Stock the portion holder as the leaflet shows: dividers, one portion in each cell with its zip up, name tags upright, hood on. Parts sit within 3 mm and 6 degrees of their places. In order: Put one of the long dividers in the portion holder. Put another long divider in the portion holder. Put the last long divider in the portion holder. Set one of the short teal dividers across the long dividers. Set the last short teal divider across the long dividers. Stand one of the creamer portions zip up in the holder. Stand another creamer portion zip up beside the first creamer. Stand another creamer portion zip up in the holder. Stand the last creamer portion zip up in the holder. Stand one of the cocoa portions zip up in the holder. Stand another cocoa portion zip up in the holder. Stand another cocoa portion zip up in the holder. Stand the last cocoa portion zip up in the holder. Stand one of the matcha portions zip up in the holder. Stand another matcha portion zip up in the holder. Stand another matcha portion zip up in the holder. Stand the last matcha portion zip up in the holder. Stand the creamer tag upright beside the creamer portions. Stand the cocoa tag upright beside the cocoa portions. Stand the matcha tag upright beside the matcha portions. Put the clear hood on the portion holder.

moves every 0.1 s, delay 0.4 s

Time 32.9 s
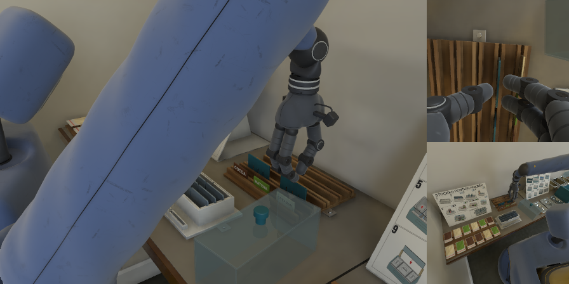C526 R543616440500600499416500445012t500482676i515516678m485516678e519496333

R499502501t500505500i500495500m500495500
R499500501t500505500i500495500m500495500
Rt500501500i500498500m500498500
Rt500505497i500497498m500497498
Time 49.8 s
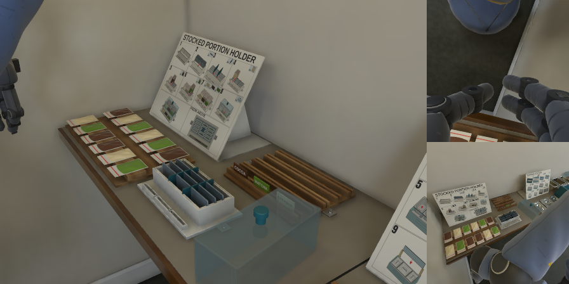C526 R373602478495600504425494566011t500483676i515516678m485516678e443499383

R541499505500473497500t500480500i500520500m500520500e496493486
R540500505500473497500t500475500i500525500m500525500e495492486
R539500505500472496500t500475500i500526500m500526500
R539499505500472496500i500518500
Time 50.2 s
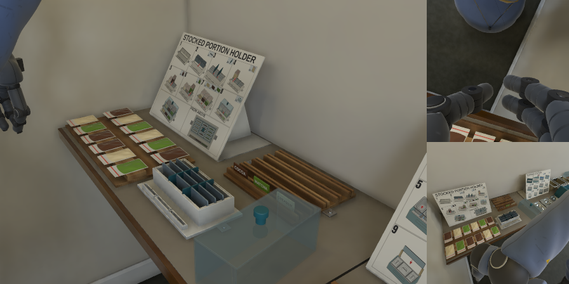C526 R380601479496600503415495552019t500479677i515520678m485520678e443498380

R539499506500472496500
R540499505501472496500e492493491
R540499505501472496500e491493491
R539499505500472496500
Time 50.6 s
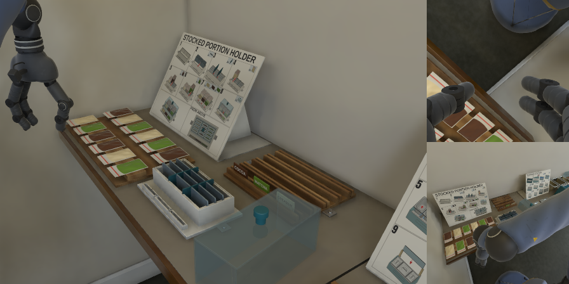C526 R398602481499600502401499512075t500450677i515548678m485548678e441495375

R537502505500473495500
R535506505501474496500
R529518504501482497500
R523529503500492498500e512509507
